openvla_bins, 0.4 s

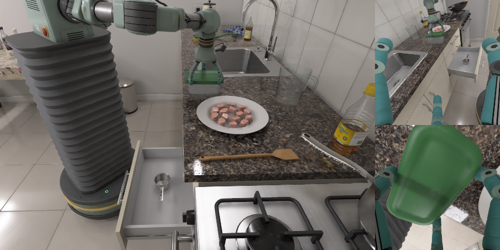R 76 -210 967, 1 73 69, 2 69 -73, 124, tips 0 -73 147, 60 33 147, -60 33 147. L -286 -647 1295, 52 62 -59, -80 12 -58, 142, tips 0 82 147, 71 -41 147, -71 -41 147. Camera 1377, 0 -82 -58

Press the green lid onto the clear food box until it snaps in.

128 127 132 113 129 127 195 128 128 128 128 128 128 128 128 128 128 128 128 128 128 128 255 128 128 128 128 128 128 128 128 128
